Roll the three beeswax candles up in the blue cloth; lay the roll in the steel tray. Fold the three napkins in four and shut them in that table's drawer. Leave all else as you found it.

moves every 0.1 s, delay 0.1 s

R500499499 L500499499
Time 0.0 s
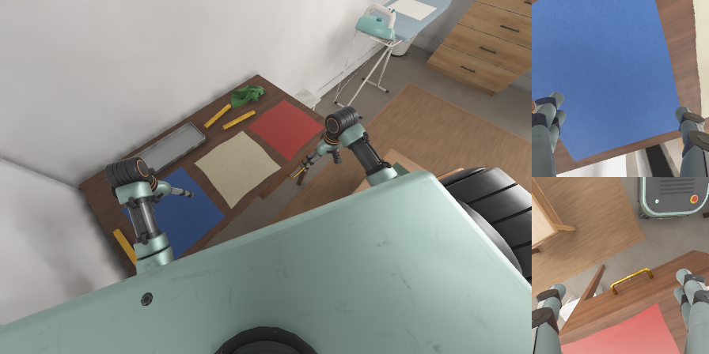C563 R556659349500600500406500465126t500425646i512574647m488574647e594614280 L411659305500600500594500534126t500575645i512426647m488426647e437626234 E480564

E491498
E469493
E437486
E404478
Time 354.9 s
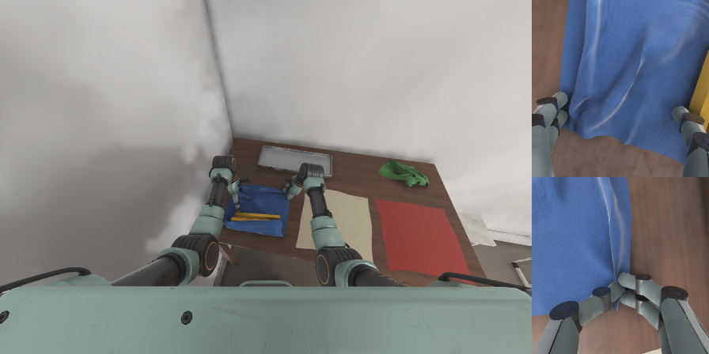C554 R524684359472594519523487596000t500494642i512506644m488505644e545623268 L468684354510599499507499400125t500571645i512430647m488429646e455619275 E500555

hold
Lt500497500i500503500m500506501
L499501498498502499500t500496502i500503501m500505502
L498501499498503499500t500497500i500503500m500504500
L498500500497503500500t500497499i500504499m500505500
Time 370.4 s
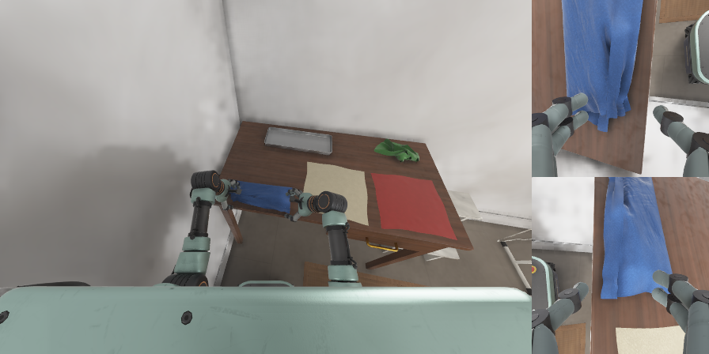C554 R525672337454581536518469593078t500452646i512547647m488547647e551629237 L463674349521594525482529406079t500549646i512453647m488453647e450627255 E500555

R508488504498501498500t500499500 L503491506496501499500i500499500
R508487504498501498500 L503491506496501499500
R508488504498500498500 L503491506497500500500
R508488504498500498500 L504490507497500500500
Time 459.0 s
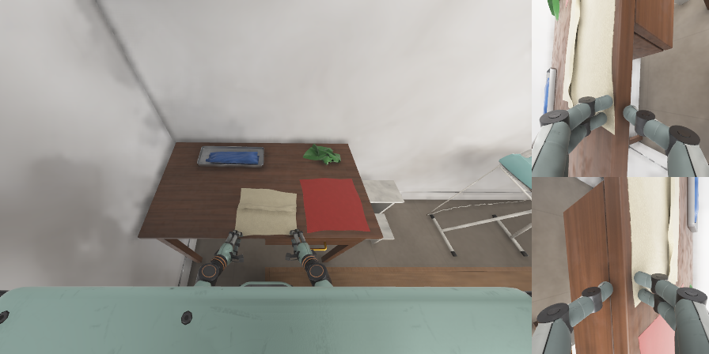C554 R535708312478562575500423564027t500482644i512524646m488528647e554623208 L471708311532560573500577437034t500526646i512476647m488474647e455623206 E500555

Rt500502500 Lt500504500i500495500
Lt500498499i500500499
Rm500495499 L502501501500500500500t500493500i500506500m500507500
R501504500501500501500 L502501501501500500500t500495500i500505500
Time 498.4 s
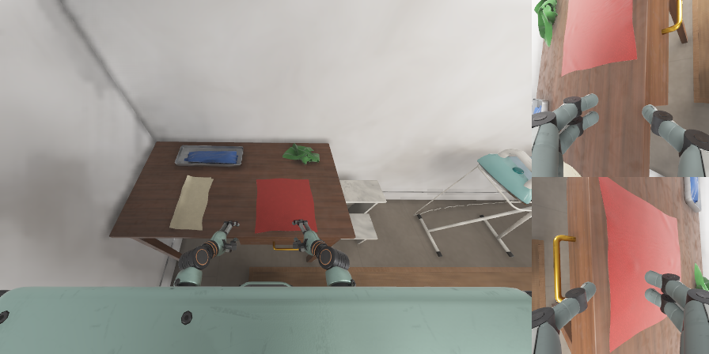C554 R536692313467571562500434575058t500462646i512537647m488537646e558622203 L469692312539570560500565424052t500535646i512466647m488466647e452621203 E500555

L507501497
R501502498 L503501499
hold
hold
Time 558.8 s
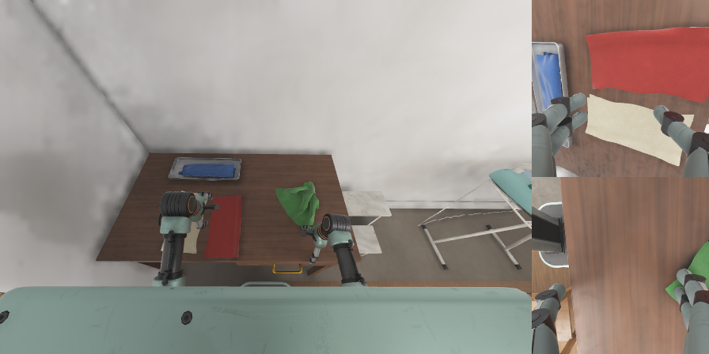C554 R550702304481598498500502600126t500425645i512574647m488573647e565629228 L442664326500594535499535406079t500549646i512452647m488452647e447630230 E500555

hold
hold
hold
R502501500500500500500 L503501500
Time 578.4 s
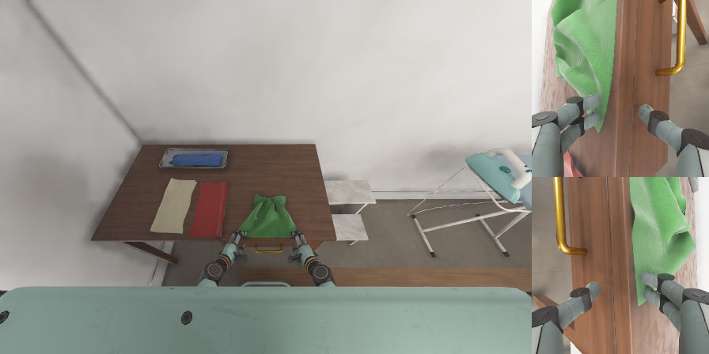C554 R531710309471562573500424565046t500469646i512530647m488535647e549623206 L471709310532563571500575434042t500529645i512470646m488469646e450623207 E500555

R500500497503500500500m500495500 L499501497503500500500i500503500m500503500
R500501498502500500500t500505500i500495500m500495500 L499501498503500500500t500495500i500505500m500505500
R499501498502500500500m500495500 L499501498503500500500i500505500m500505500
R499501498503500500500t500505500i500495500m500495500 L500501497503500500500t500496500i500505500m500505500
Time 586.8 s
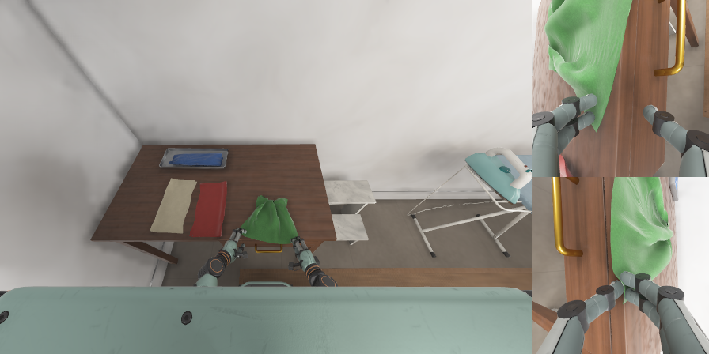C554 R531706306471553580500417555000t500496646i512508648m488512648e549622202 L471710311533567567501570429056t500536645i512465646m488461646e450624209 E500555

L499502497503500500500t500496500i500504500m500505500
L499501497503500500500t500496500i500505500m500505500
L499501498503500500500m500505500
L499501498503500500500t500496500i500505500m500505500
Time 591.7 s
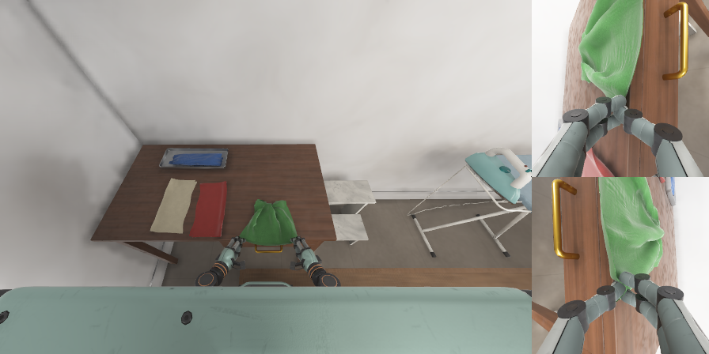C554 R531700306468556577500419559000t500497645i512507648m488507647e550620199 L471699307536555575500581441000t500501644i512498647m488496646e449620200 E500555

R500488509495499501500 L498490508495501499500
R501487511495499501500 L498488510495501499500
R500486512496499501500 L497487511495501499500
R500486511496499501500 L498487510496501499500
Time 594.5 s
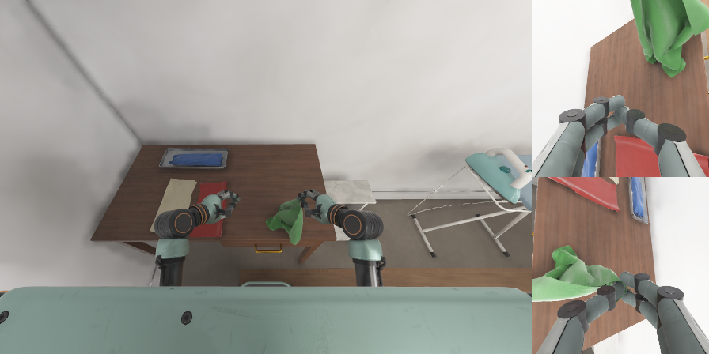C554 R532640327456565562501431573000t500497645i512507648m488507647e555627215 L470640327548564560500568427000t500502643i512497646m488496646e446627216 E500555

R498478502499499501500 L498479502499501499500
R499481501 L499481502499501499500m500499500
R499483501499500500500 L499483502i500498500
R498484501499500500500 L498485501499500499500
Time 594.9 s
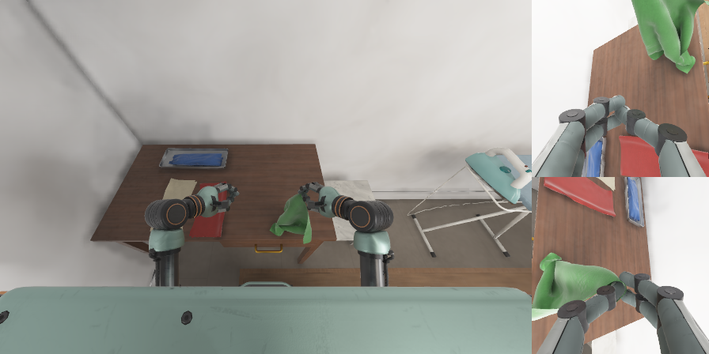C554 R532631328455566561501433574000t500497645i512507648m488507647e557629221 L470631328549565559500567426000t500502643i512497646m488495646e445629222 E500555

R498487501499499500500 L497488500t500503500
L497494500i500498501
R498499499 L499499500t500504501
L499501499
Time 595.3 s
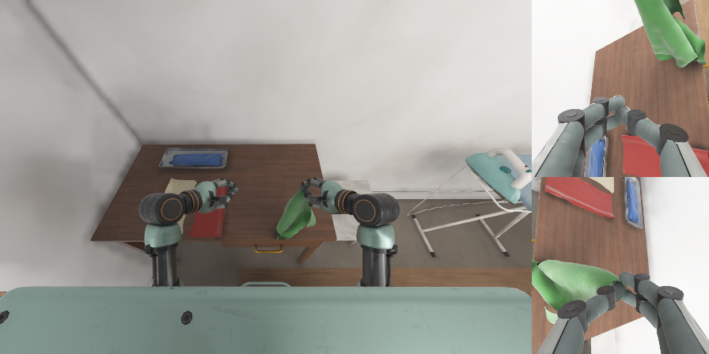C554 R532627328455566559500433574000t500497645i512507648m488507647e558630225 L471628328549565558500567425000t500504642i512496646m488495646e445630225 E500555

hold
hold
hold
R497501499 L497501500m500501500
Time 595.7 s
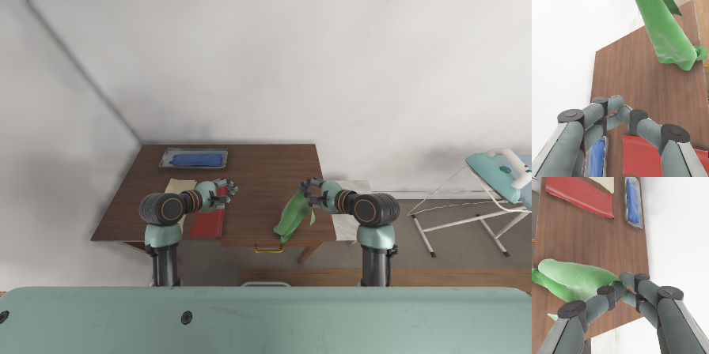C554 R532627328455566559500433574000t500497645i512507648m488507647e558630225 L470628328549565558500567425000t500505643i512495647m488495646e445630225 E500555

R496500499 Lt500498499i500501499m500502499
Lt500494497i500505497m500506497
Lt500491496i500507497m500507497
L498501499t500498500i500501500m500502500
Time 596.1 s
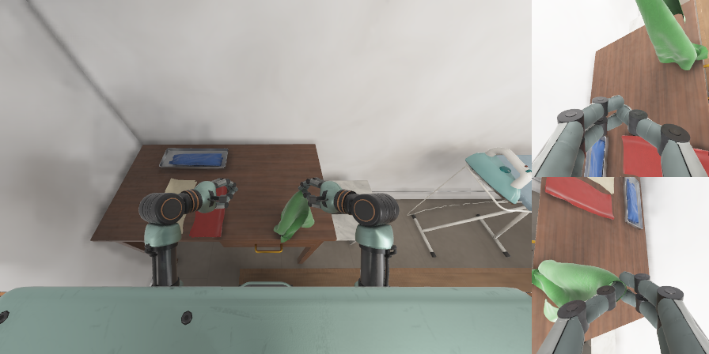C554 R532627328455566559500433574000t500497645i512507648m488507647e557630225 L470628328549565558500567425000t500504642i512496646m488497645e444630225 E500555

Lt500502501i500499501m500499501
hold
hold
Lm500501500
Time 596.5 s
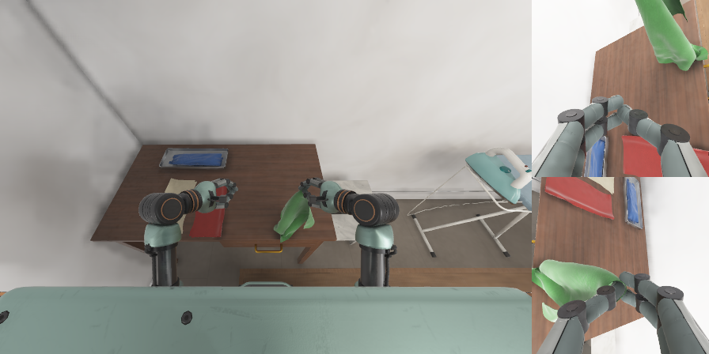C554 R532627328455566559500433574000t500497645i512507648m488507647e557630225 L470628328549565558500567425000t500505643i512495647m488496646e444630225 E500555

Lt500499501
Li500501500
Lt500499500
Li500501499
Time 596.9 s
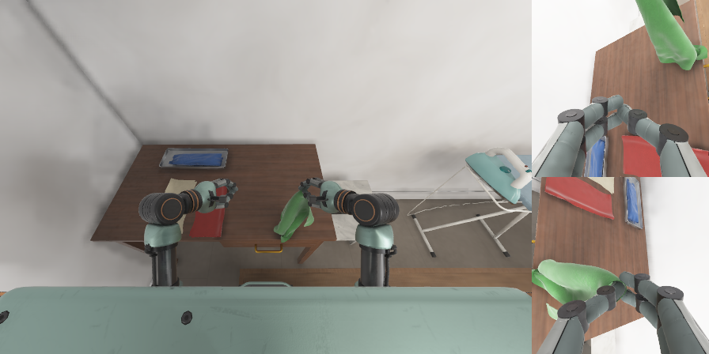C554 R532627328455566559500433574000t500497645i512507648m488507647e556630225 L470628328549565558500567425000t500505644i512495647m488496646e444630225 E500555

Lm500502499
Lt500499500i500501499
hold
hold
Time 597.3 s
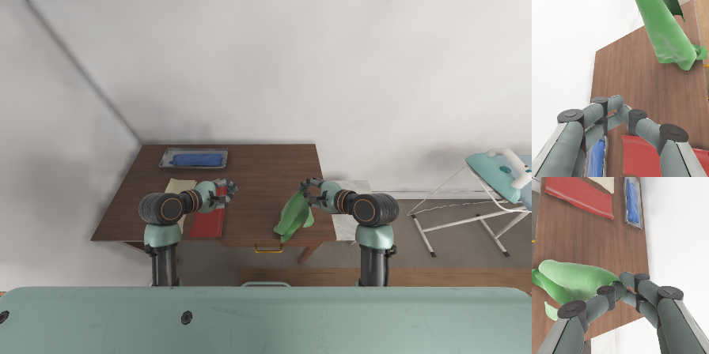C554 R532627328455566559500433574000t500497645i512507648m488507647e557630225 L470628328549565558500567425000t500504644i512495646m488496646e444630225 E500555

Li500502500
hold
hold
Li500502499
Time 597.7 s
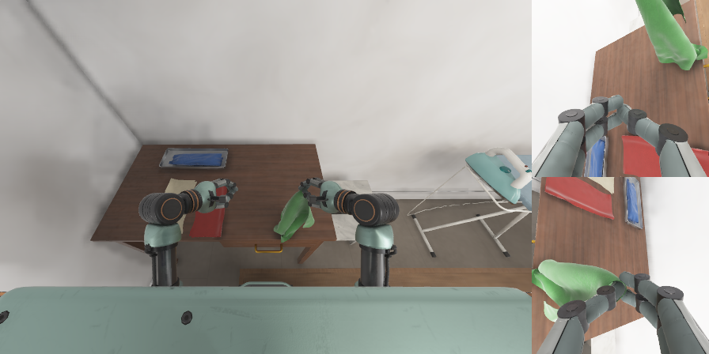C554 R532627328455566559500433574000t500497645i512507648m488507647e557630225 L470628328549565558500567425000t500505644i512496647m488496646e444630225 E500555

hold
Li500502499
hold
Li500502499
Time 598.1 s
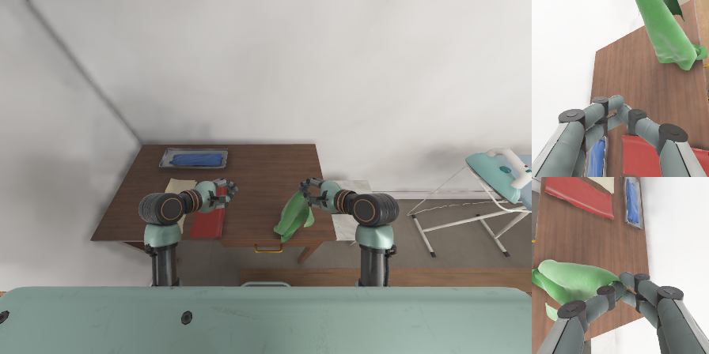C554 R532627328455566559500433574000t500497645i512507648m488507647e557630225 L470628328549565558500567425000t500504644i512496647m488496646e444630225 E500555

hold
Lt500498500
hold
R498498499 L498498499
R498491499e507491503 L498491499i500503499e505491504
R498483500e507482502 L498484499e505482504
R498478499e507479503 L498479499e506479504
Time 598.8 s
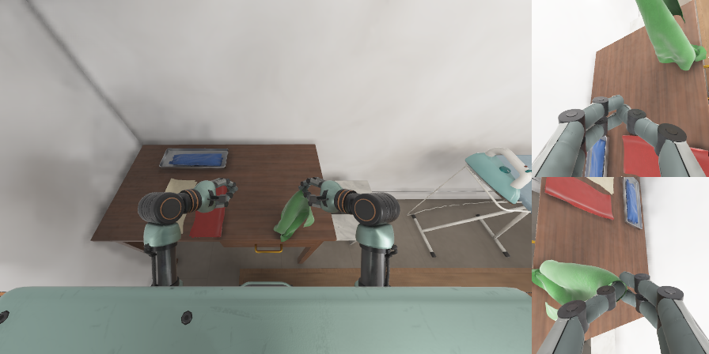C554 R532626328455566560500433574000t500497645i512507648m488507647e556629225 L470627328549565558500567425000t500504644i512496647m488496646e443629225 E500555

R498476499e507480505 L498476499e507480506
R498478499e507480504 L498478499m500501499e507480505
R498484499e507480500 L498484499e507480502
R498491499e507482497 L498491499e506482499
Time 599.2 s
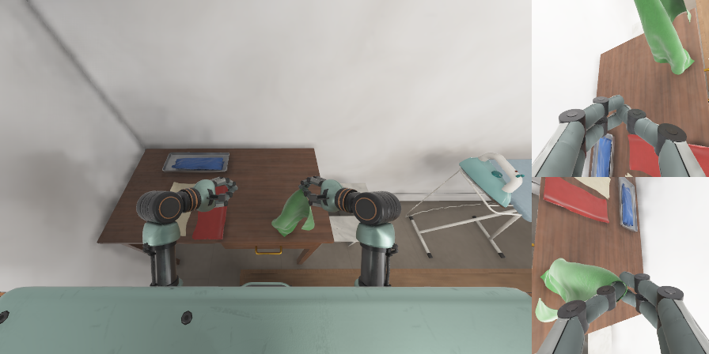C554 R532626328455566560500433574000t500497645i512507648m488507647e556629226 L470626328549565558500567425000t500504644i512496647m488495646e443629226 E500555

hold
hold
hold
hold
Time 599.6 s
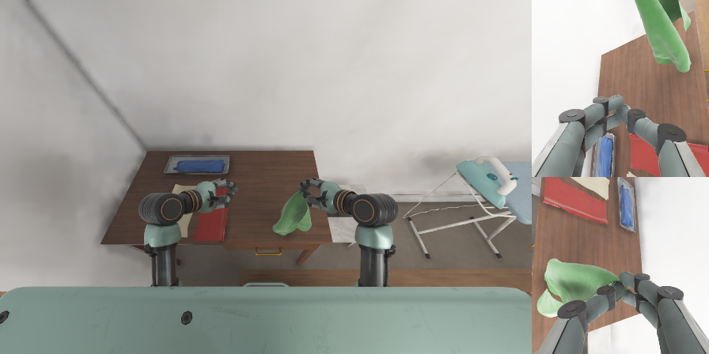C554 R532628328455566559500433574000t500497645i512507648m488507647e556630225 L470628328549565558500566425000t500504644i512496647m488495646e443630225 E500555

hold
R496498501500500501500 L498507499499501498500t500499500i500502499m500501500
R495497503 L498513500498503497500t500509501i500493500m500492501
R494496504499499501500 L497518500498503496500t500523502i500479501m500481501
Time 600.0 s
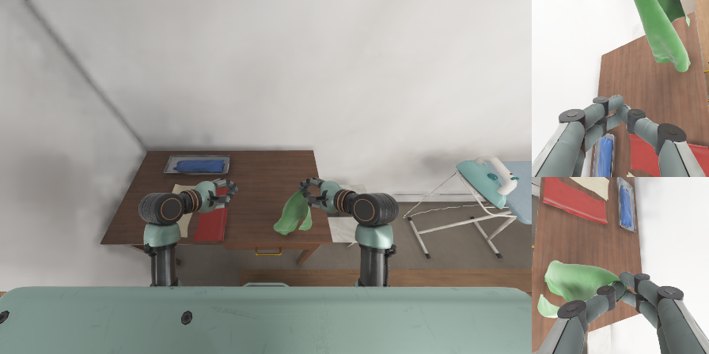C554 R531627329454566559501433574000t500497645i512507648m488507647e555630226 L470630328551565557500566425000t500504644i512496647m488495646e438630225 E500555

R493496505 L496520500497503494500t500527501i500474500m500476500
R494495506499499501500 L497521500496504494500t500522500i500478500m500479500
R493495506498499501500 L497523500496504494500i500487499
R493494507498499501500 L497525500496504493500
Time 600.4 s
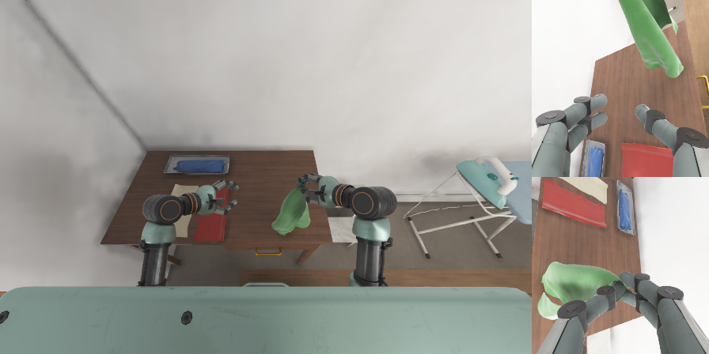C554 R529624332452567557500435576000t500497645i512507648m488507647e553631233 L470639329560563549501561421046t500533646i512470647m488470647e427629225 E500555

R492494508499499501500 L497525500496504492500
R492493508499499502500 L496526499496505492500
R492493508498499502500 L496526499496505492500
R493493509498499501500 L497526500495505492500
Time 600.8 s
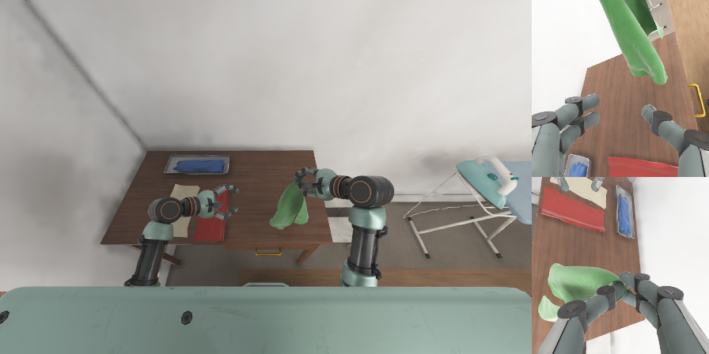C554 R527621335450567555501437577000t500497645i512507648m488507647e551631240 L469649329569559542502556417050t500534646i512467647m488468647e420628226 E500555

R492493509499499501500 L498526500495505492500
R492493509499499502500 L497525499495505491500
R492492508499498502500 L497524499495505491500
R492491508498498502500 L497524498495505492500
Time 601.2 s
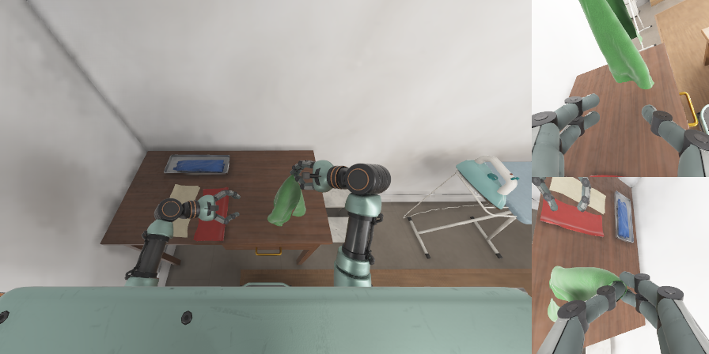C554 R524618340447567553501438579000t500497645i512507648m488507647e548630248 L469660329579552532503549413050t500534646i512467647m488468647e418628231 E500555

R492492508 L498523499495505492500
R492493507499499501500 L498522499495504493500
R492493507499499502500 L497520499496504493500
R493493506499499502500 L497518499496504493500
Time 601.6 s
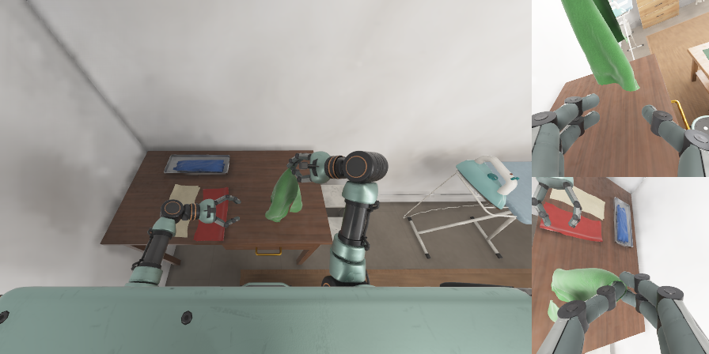C554 R521614343444567550500440580000t500497645i512507648m488507647e546628255 L468669328587544523502542409050t500534646i512467647m488468647e419628238 E500555

R494494506499499501500 L498518499496504493500
R494494506499499501500 L498517499496504494500
R494495505499499501500 L497515500497504495500
R495496504499499501500 L497512500498503496500
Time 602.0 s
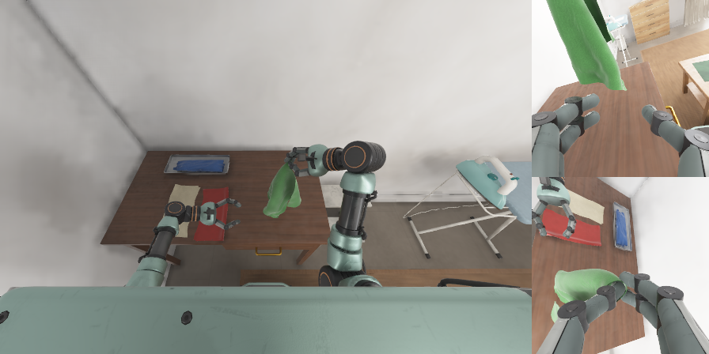C554 R519611347442566547500442581000t500497645i512507648m488507647e545627260 L468677328593535514500536407050t500534646i512467647m488468647e420628247 E500555

R495496503 L497510499498502497500
R497498501 L498506499498501498500
hold
hold
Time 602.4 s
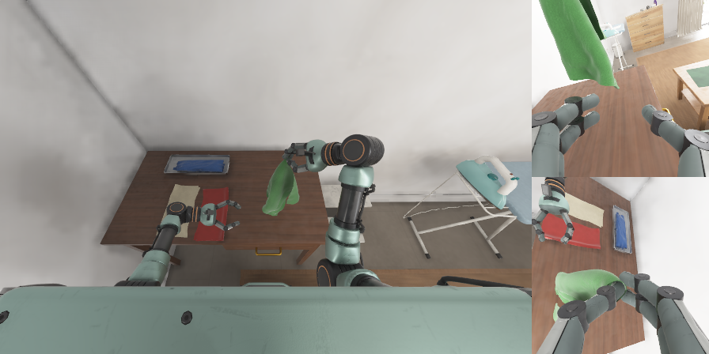C554 R518610348441566547500443582000t500497645i512507648m488507647e545626262 L467679328594532511500534406050t500534646i512467647m488468647e421628250 E500555

hold
hold
hold
R499501498 L499501499
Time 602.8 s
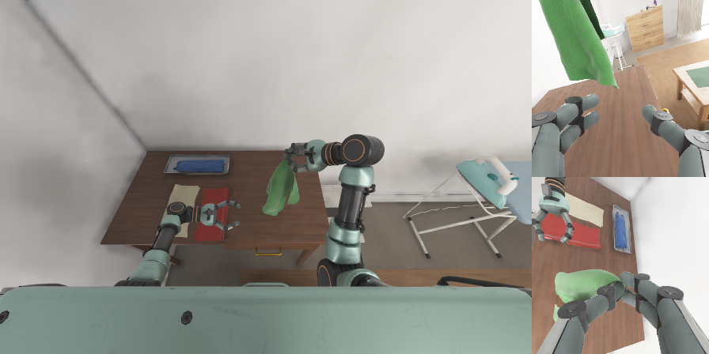C554 R518610348441566547500442582000t500497645i512507648m488507647e545626262 L467679328594532511500534406050t500534646i512467647m488468647e420628250 E500555

hold
hold
hold
R498500499
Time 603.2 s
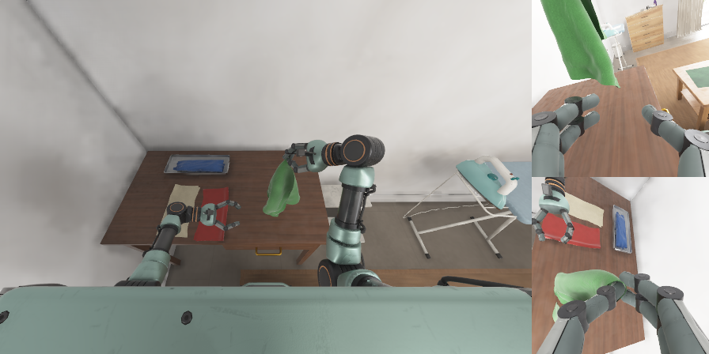C554 R518610348441566547500442582000t500497645i512507648m488507647e545626262 L467679328594532511500534406050t500534646i512467647m488468647e420628250 E500555

hold
hold
hold
hold
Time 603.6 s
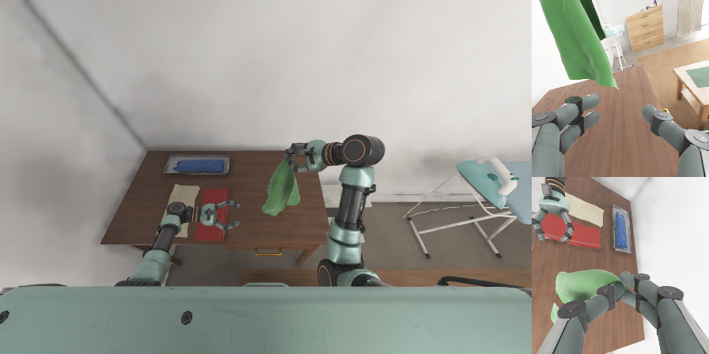C554 R518610348442566547500442582000t500497645i512507648m488507647e545626262 L467679328594532511500534406050t500534646i512467647m488468647e420628250 E500555

hold
hold
hold
hold
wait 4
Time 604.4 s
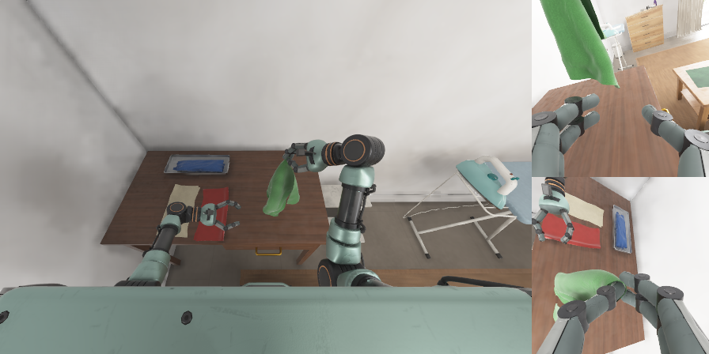C554 R518610348441566547500442582000t500497645i512507648m488507647e545626262 L467679328594532511500534406050t500534646i512467647m488468647e420628250 E500555

hold
hold
R498501499498501502500
R497501500496503503500
R497501501495505504500
